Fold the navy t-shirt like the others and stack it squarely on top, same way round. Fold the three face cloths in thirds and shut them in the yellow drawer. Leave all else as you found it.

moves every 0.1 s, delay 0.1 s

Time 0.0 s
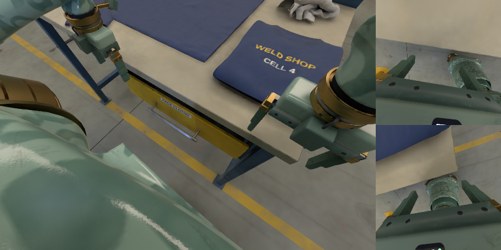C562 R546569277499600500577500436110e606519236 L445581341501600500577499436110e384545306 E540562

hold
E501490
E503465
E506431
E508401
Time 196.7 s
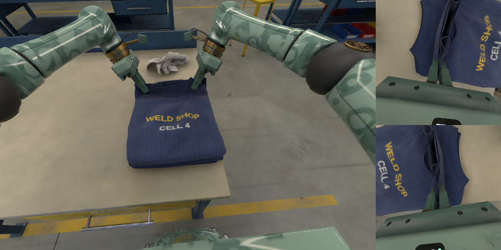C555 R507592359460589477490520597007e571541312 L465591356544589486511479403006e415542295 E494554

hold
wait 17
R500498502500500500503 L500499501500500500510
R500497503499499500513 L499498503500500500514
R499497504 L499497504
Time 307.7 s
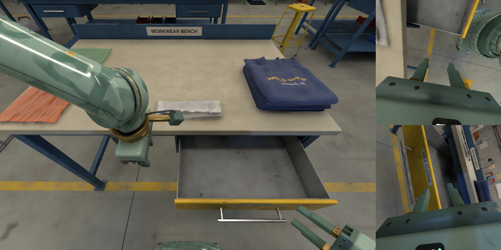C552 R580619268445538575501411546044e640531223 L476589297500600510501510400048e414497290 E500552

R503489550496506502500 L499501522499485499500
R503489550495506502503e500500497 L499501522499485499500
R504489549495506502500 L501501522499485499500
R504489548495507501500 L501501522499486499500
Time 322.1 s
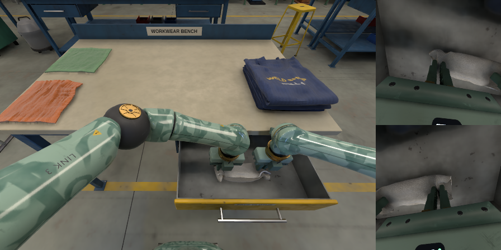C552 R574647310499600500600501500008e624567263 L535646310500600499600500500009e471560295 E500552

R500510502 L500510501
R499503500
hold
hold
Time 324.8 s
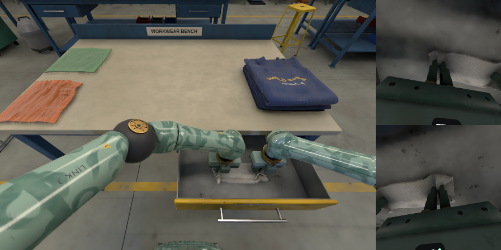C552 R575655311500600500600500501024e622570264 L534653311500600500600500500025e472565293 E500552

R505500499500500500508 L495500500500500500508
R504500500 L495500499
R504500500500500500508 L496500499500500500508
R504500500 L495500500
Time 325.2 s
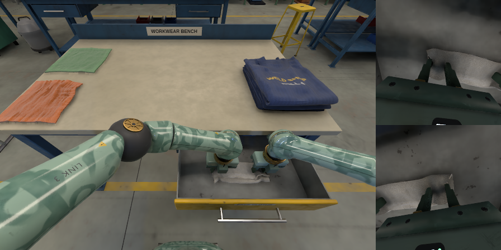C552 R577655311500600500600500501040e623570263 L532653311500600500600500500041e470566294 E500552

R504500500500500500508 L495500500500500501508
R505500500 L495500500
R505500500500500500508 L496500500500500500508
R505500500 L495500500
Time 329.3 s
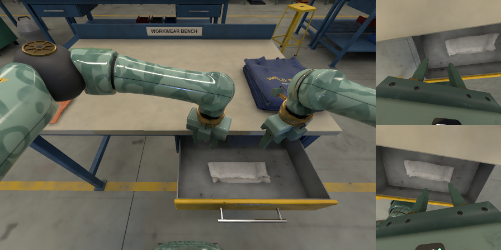C552 R566603314500600500592500539046e625550271 L515603315500600500592500461048e444534306 E500552

R477483505500484500500 L479483508500516501500
R478483506500484500500 L480483508499516501497
R478483506500484500500 L480482508499516500500
R477484506500484500497 L479484508499516500500
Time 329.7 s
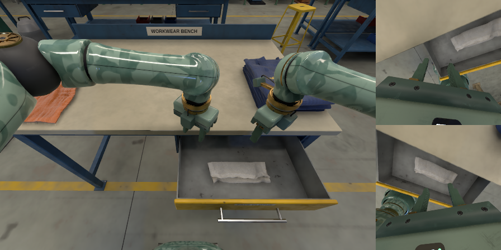C552 R555594317500600500578500562046e616547282 L504594319500600500578500438045e433531305 E500552

R476488509501484500500 L477489511500516501500
R477494512501483500500 L474495513500516501500
R477498513500483500500 L473498513500517500500
R477498513500483500500 L473498513500517500497
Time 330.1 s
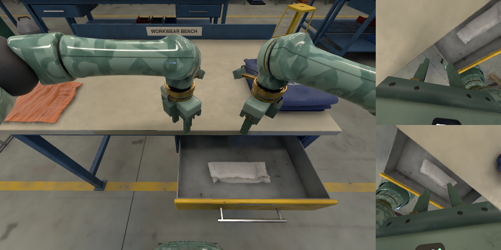C552 R545590322500600500560500580043e607547290 L494590324500600500560500420045e423532304 E500552

R477497512501483500500 L474498513500517501500
R477497513501482500500 L474498514499517501500
R477498513500483500500 L474498514499517500500
R477498513500483500497 L473497514500517500500
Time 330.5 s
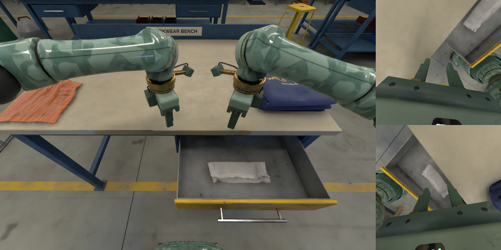C552 R534590328500600500537500593043e597548296 L482590330500600500538500407042e415535301 E500552

R477497512501483500500 L473498513500517501500
R478497512501483500500e475508509 L474498513500517501500
R478498513501483500500 L474497514500517500500
R478498512501484500500 L475498513500516500500
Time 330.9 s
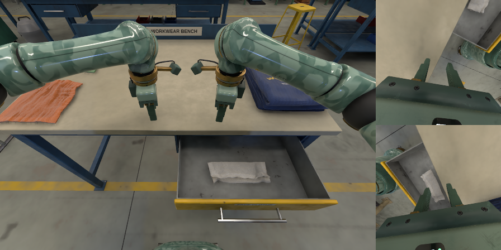C552 R526589332500600500515500599040e588549300 L472589336500600500515500401042e410537299 E500552

R487498507501491500500 L485498507500510500500
R496499502500497501500 L495499502
hold
hold
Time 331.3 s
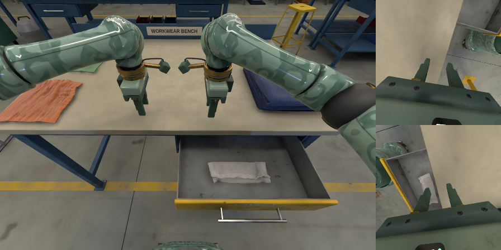C552 R520588336500600500499500600040e582551302 L465588339500600500500500400042e406538298 E500552

B500501500
B500507500
B501519500
B501532500
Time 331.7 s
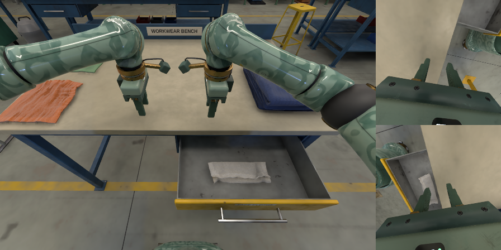C552 R520588336499600500500500600040e579551302 L465588339500600500500500400042e404538298 E500552

B501543499
B501552499
B502556499
B502556500
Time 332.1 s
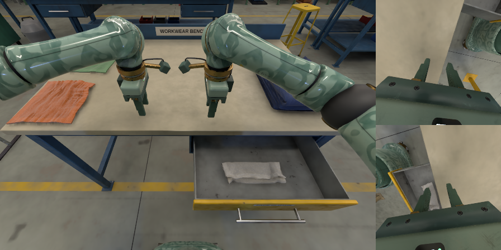C552 R520588336499600500500500600040e581551302 L465588339500600500500500400042e406538298 E500552

B502553500
B501547499
B501537499
B501525500
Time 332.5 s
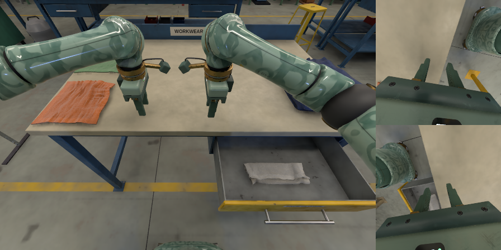C552 R520588336500600500500500600040e581551302 L465589339500600500500500400042e405538298 E500552

B500512500
B501504500
B502503500
B504506500
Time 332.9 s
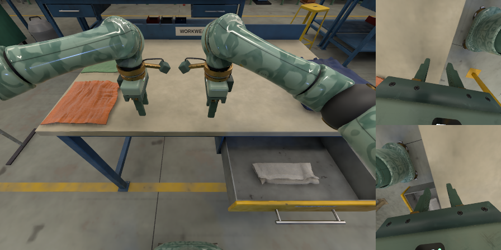C552 R520588336500600500500500600040e582551302 L465588339500600500500500400042e406538298 E500552

B506511500
B508514500
B510517500
B511519500
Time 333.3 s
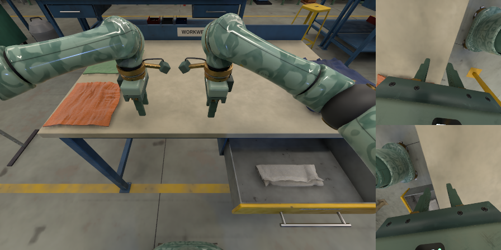C552 R520588336499600500500500600040e581551302 L465588339500600500500500400042e405538298 E500552

B513522500
B514525500
B516528499
B517530499
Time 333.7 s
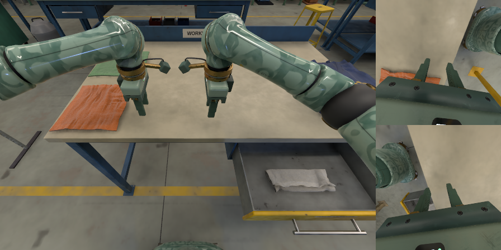C552 R520588336499600500500500600040e580551303 L465588339500600500500500400042e405538299 E500552

B518531500
B519533500
B520535500
B521536500
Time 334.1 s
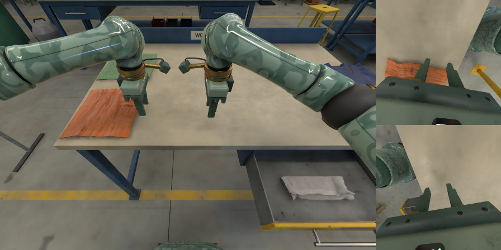C552 R520588336499600500500500600040e582551302 L465588339500600500500500400042e406538298 E500552

B521537500
B521537500
B522538499
B522538500
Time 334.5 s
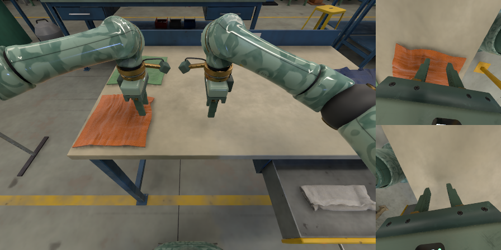C552 R520588336499600500500500600040e582551302 L465588339500600500500500400042e406538298 E500552

B522538500
B521537500
B521537499
B520535500
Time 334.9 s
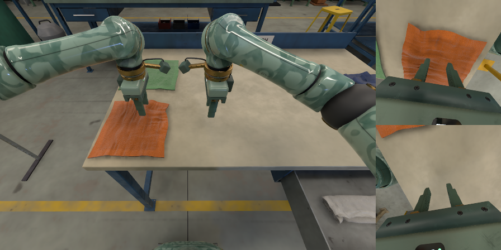C552 R520588336499600500500500600040e582551302 L465588339500600500500500400042e406538297 E500552

B520534500
B519532500
B518531499
B516529500
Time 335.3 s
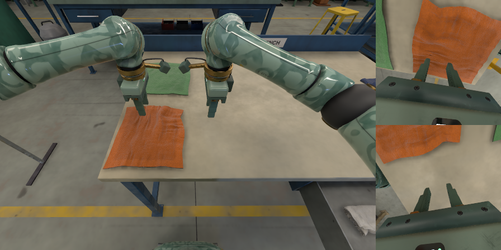C552 R520588336499600500500500600040e582551302 L465588339500600500500500400042e406538297 E500552

L500499499 B515526500
B514524500
B512521500
B510518500
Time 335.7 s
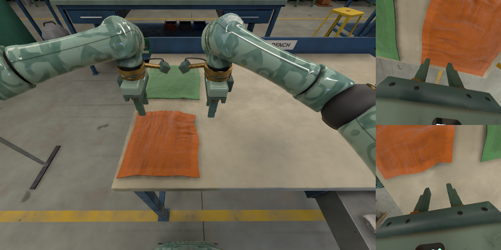C552 R520588336499600500500500600040e581551302 L465588339500600500500500400042e405538298 E500552

B509516500
B507513500
B506509500
B504506500
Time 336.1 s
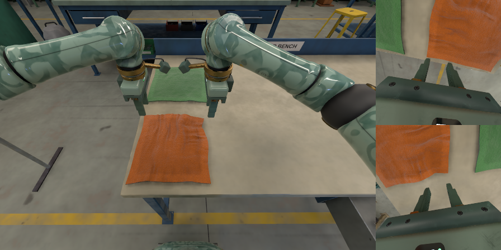C552 R520588336500600500500500600040e582551302 L465588339500600500500500400042e406538298 E500552

R501499499
hold
hold
hold
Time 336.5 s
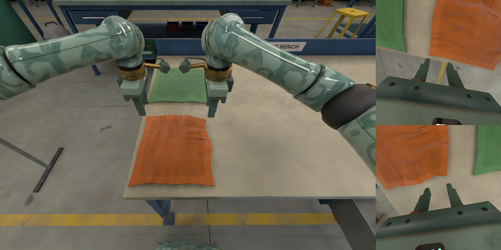C552 R520588336499600500500500600040e582551302 L465588339500600500500500400042e406538298 E500552

hold
hold
hold
R493513500 L501511500
R485526501500499500503 L502523502
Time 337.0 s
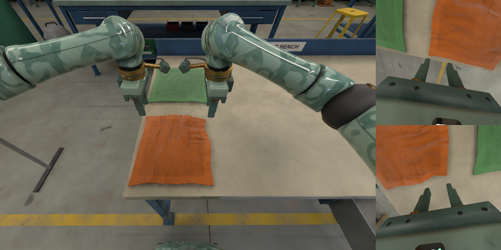C552 R520589336499600500500500600040e581552302 L465589339500600500500500400042e406539298 E500552

R482531501 L502529503500499500500
R483530501501499500500 L503527502
R489528500 L503526500
R495524500 L502523499
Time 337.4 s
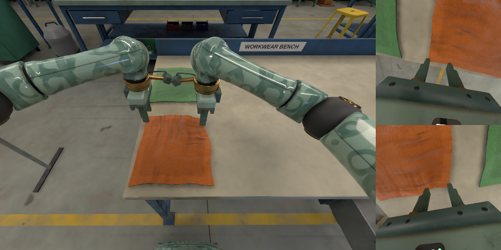C552 R513602336500600500498500600043e574562300 L466601341500600500501500400042e408547298 E500552

R499514500 L501514499
R500505499
hold
hold
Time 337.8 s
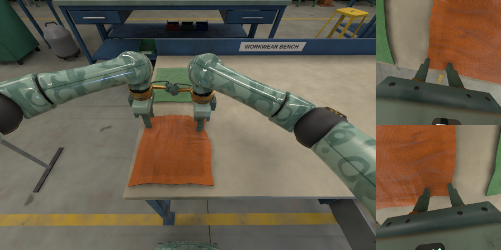C552 R512608336500600500498500600043e573564299 L467606340500600500501500400042e409549297 E500552

R500499500
hold
R500498500
L500498500
hold
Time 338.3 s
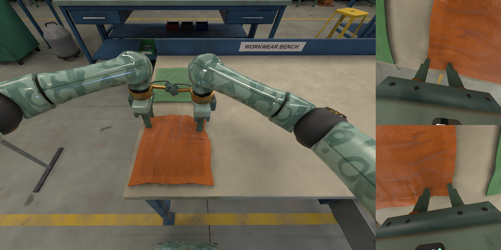C552 R512608336500600500498500600043e573564300 L467606341500600500501500400042e409549297 E500552

hold
hold
R500500500 L500501499
R500501500 L500502499
R500502499 L500503500
